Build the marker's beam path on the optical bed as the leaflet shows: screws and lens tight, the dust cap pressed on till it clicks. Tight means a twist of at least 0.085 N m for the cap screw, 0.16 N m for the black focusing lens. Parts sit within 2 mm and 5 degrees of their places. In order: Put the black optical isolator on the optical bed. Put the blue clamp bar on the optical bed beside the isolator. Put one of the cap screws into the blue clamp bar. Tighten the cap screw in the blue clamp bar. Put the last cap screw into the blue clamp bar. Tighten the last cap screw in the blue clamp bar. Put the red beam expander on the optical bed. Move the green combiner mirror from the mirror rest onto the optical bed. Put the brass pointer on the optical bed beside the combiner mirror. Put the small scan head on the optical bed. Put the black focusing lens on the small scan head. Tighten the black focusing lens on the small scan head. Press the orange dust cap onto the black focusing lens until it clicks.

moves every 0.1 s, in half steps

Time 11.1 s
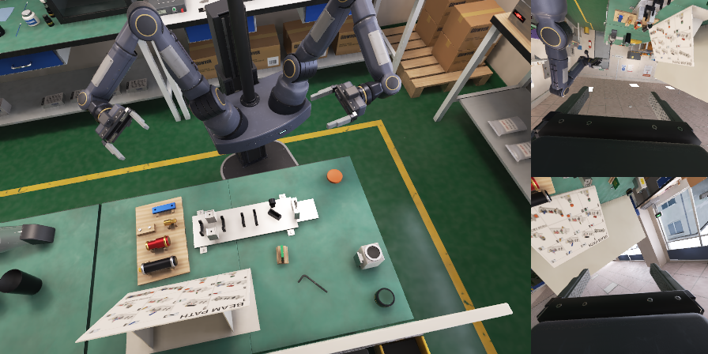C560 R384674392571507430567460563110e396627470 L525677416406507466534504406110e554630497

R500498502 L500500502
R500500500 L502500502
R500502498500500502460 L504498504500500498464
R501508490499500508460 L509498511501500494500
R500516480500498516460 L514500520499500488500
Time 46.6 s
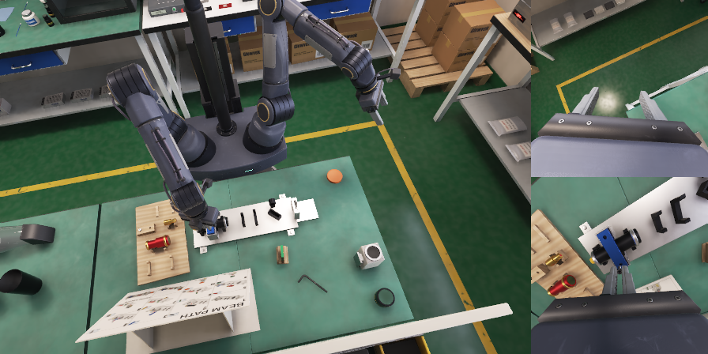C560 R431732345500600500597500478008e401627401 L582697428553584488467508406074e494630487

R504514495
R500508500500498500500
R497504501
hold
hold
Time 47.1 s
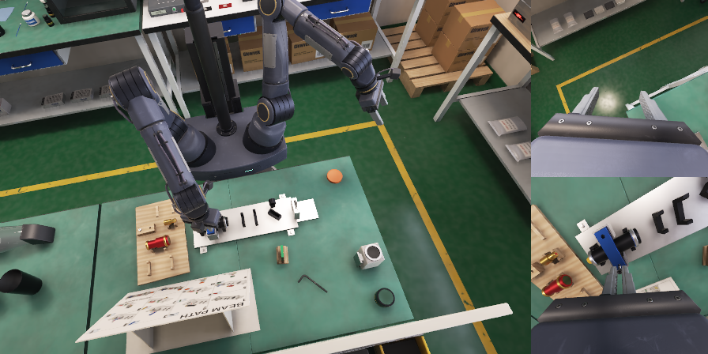C560 R431734344500600500598500479008e402628399 L582697428553584488467508406074e494630487

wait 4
R499500502501500498500
R499504502e506500500
R499508502
R499510502
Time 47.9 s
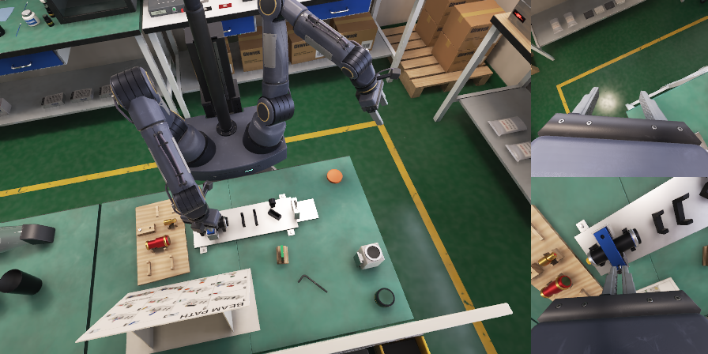C560 R431735344501600500598499479008e403628399 L582697428553584488467508406074e494630487

R497510503
R497510501
R499510502
R499510502
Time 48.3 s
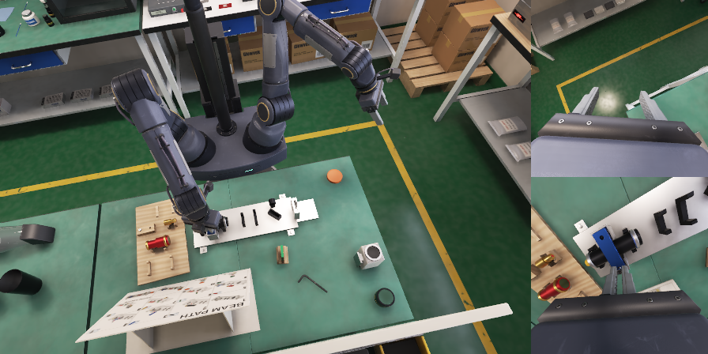C560 R431737344501600500598499479008e404629398 L582697428553584488467508406074e494630487

R497510501
R497498501
hold
hold
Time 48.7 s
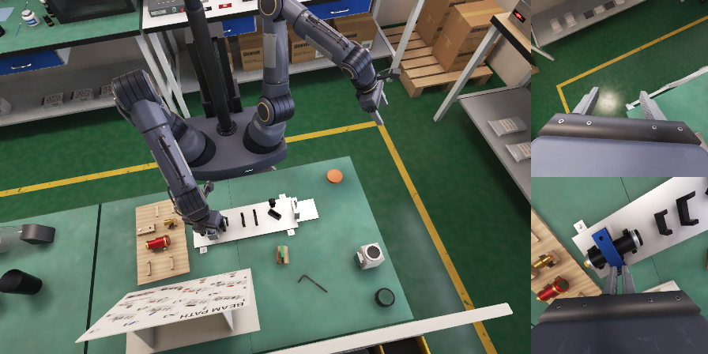C560 R431738345501600500598499479008e404629398 L582697428553584488467508406074e494630487

hold
hold
hold
R497498501500546500500
R497500501502592501500
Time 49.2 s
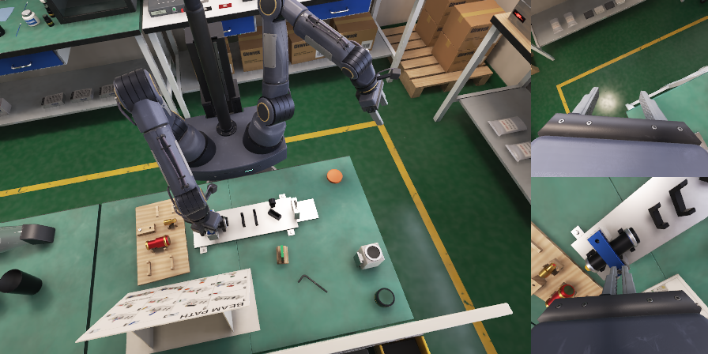C560 R431738345501600500590499457008e405629398 L582697428553584488467508406074e494630487

R497500501502610501500e543502517
R497500501500608500500
R497500501499608502500
R497500501501608503500e549508517
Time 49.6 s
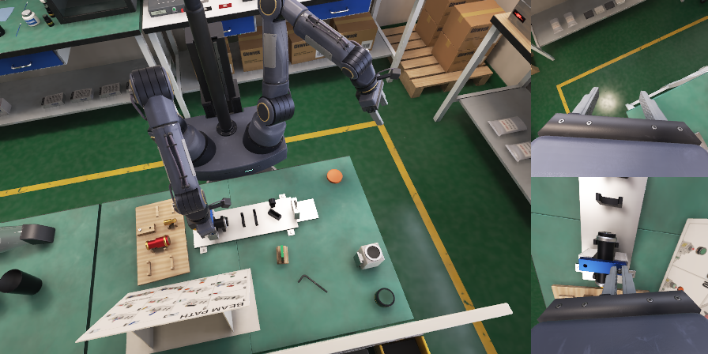C560 R431738345501600500529500404008e413629402 L582697428553584488467508406074e494630487

R497500501502608501500
R497500501502608501500e549512517
R497500501500608500500
R497500501499606502500e553518518
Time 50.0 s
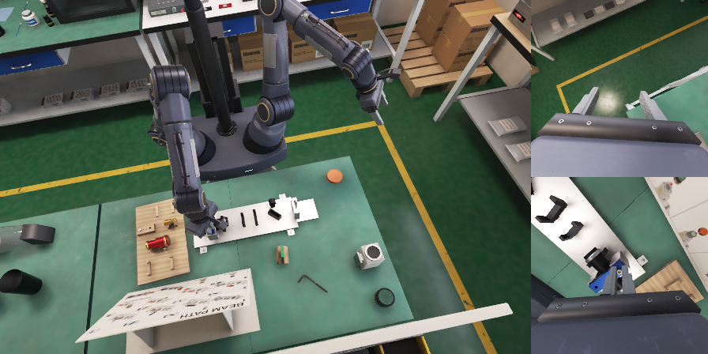C560 R431738345501600500449501414008e423631406 L582697428553584488467508406074e494630487

R497500501502606501500
R497500501502608501500e556524515
R497500501502610501500
R497500501499608502500
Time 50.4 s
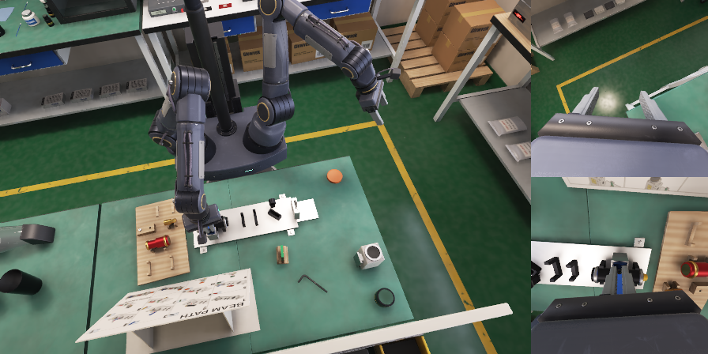C560 R431738345501600500402501479008e435636409 L582697428553584488467508406074e494630487

R497500501499608502500e554534514
R497500501500606500500
R497500501502610501500e552538509
R497500501502606501500
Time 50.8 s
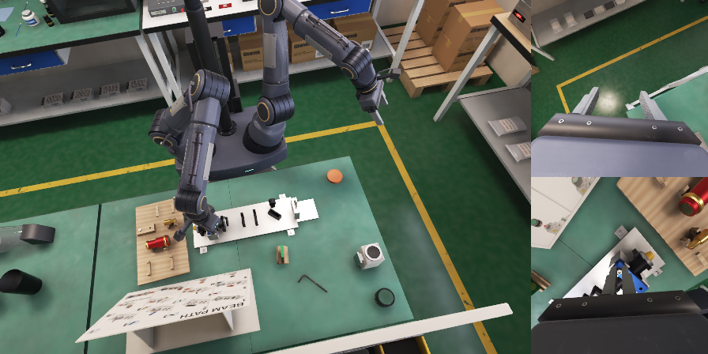C560 R431738345501600501418500557008e446644412 L582697428553584488467508406074e494630487

R497500501500606500500e544542509
R497500501500608500500
R497500501500610500500
R497500501500610500500e539544503
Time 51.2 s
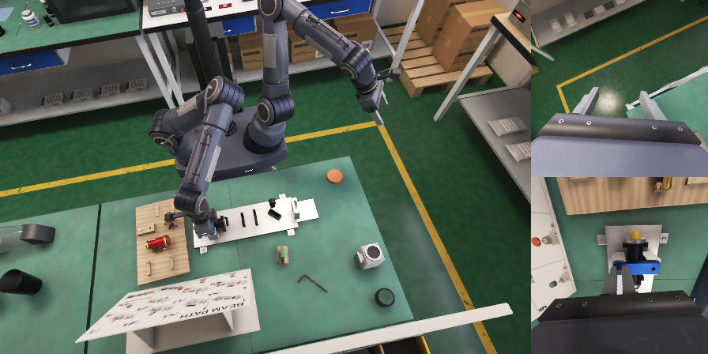C560 R431738345501600500487500599008e455652414 L582697428553584488467508406074e494630487

R497500501502608501500
R497500501501606503510
R498500499500608500508e529544502
R498500499500602500500
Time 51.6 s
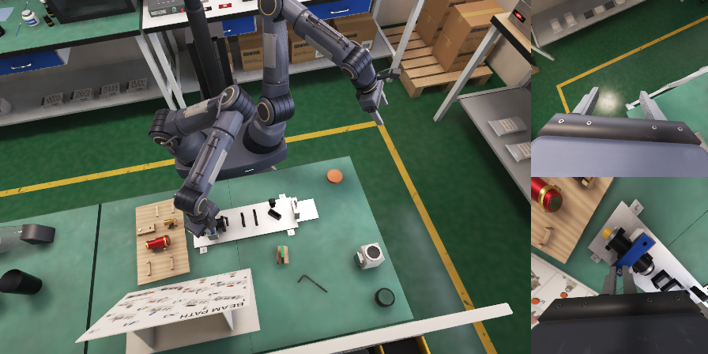C560 R431738344501600500563499578017e462662414 L582697429553584488467508406074e494630487

R497500501500560500500
R497500501500522500500
R497500501500504500500
hold
hold
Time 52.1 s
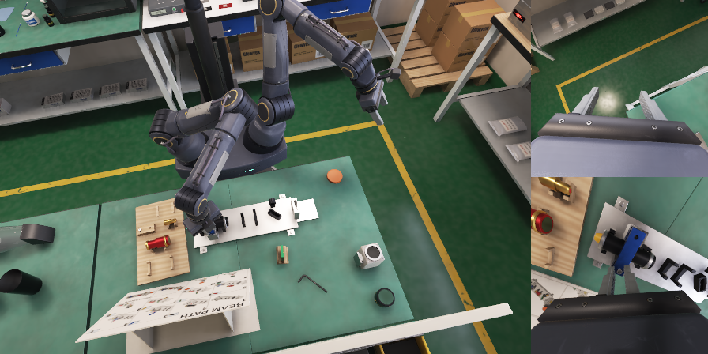C560 R431738344500600500576500565016e463664414 L582697429553584488467508406074e494630487

R497498501
hold
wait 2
R497500501500454500500
R497500501500410500500e483470500
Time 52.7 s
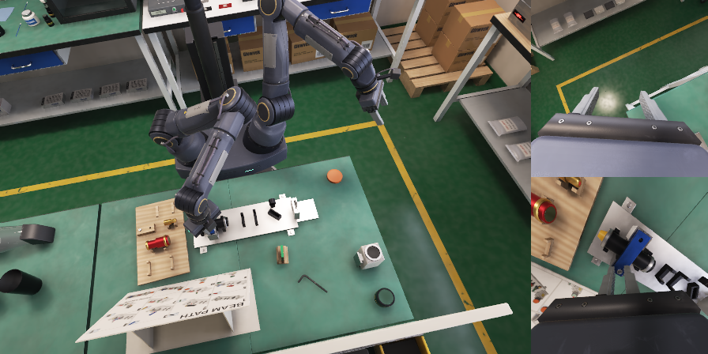C560 R431738344500600500567500575016e462663414 L582697428553584488467508406074e494630487

R497500501500392500500
R497500501500392500500e475462500
R497498501498392499500
R497498501498392499500e466460499
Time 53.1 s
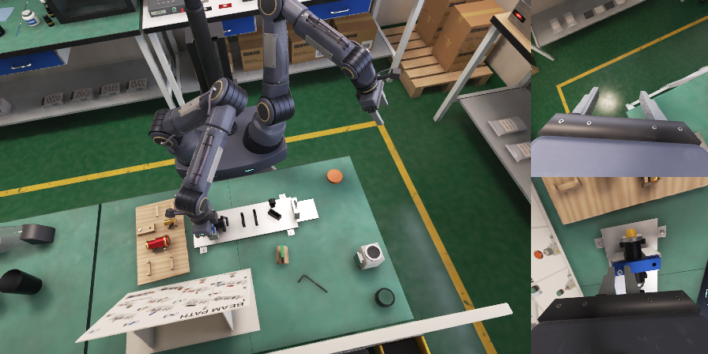C560 R431738344500600500482500598016e457654414 L582697429553584488467508406074e494630487

R497500501500394500500
R497500501500392500500e464462494
R497498501500394500500
R499498502500392500500
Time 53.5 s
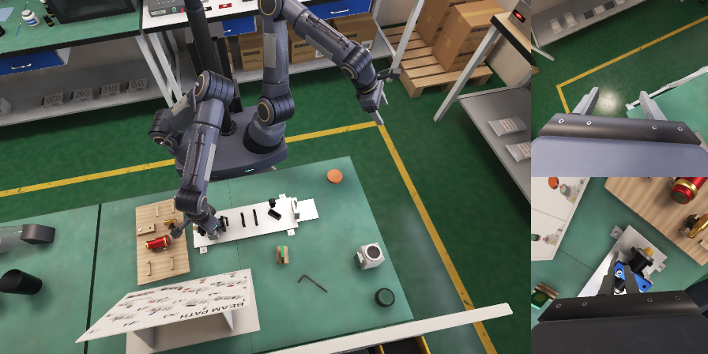C560 R431738345500600500416500554016e448645413 L582697428553584488467508406074e494630487

R499500502500394500500e456468491
R497500501500392500500
R497498501500394500500e456470487
R498498499500392500500
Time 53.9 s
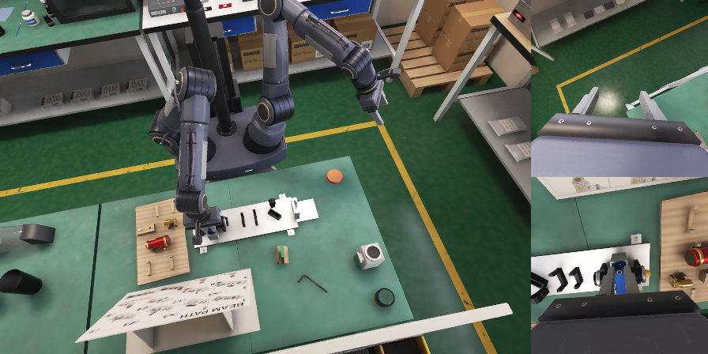C560 R431738345500600500403500476016e438638410 L582697428553584488467508406074e494630487

R497500501500394500500
R497500501500392500500e450476485
R497500501500394500500
R497500501500394500500e453484484
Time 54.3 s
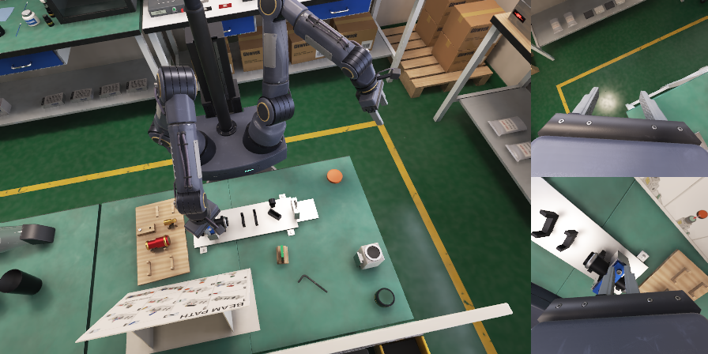C560 R431739345500600500452500413016e427633407 L582697429553584488467508406074e494630487

R497498501500394500500
R499498502500394500500e455488484
R500500500500392500500
R497500501500392500500e457492483
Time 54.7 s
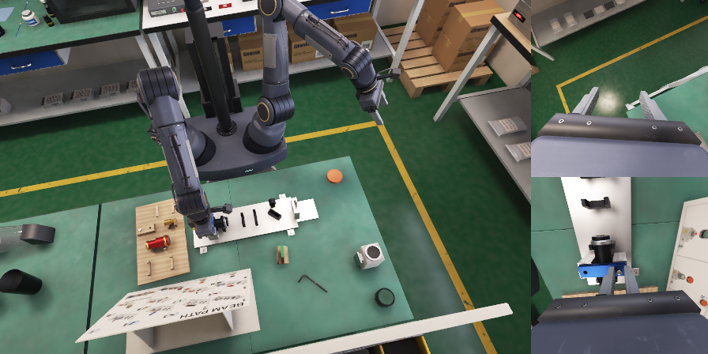C560 R431739344499600500530500405016e417630403 L582697428553584488467508406074e494630487

R497498501501394498500
R497500501501394498500
R497500501498396499500e465498486
R499500502498394499484
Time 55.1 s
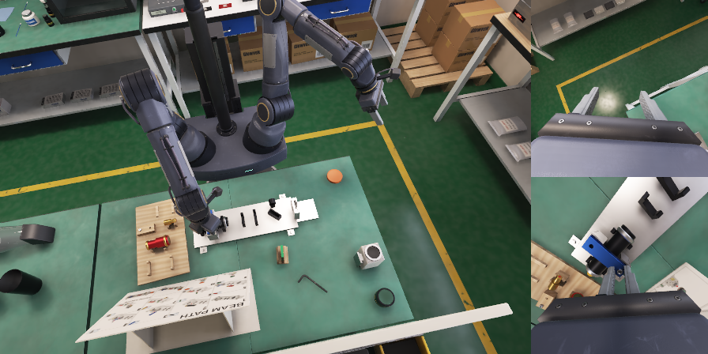C560 R431739345500600500590500457016e408629399 L582697428553584488467508406074e494630487

R499498502500394500500
R497498501500402500500e471502486
R498500499500440500500
R499500502500486500500
